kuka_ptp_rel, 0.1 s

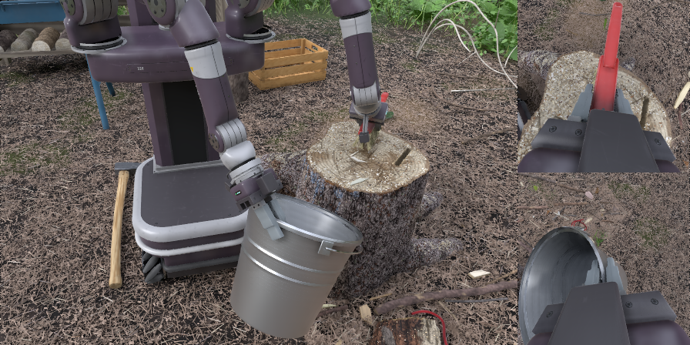R joints -39 63 28 71 14 -28 -16, 523 151 478, 62 35 -70, 59 -80 13, 14. L joints 49 27 85 51 107 -47 -23, 149 534 489, -54 45 -71, 64 77 0, 40. Torso joints 427. Camera 1077 -19 1024, -80 18 -57, 22 98 0

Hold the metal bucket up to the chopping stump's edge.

R: PTP_REL {A1 0.09, A2 0.14, A3 -0.61, A4 -1.04, A5 -3.56, A6 1.44, A7 1.74}
R: GRIP(0.0)
L: PTP_REL {A1 0.17, A2 -2.11, A3 2.34, A4 0.81, A5 -4.29, A6 0.89, A7 1.56}
L: GRIP(29.9)
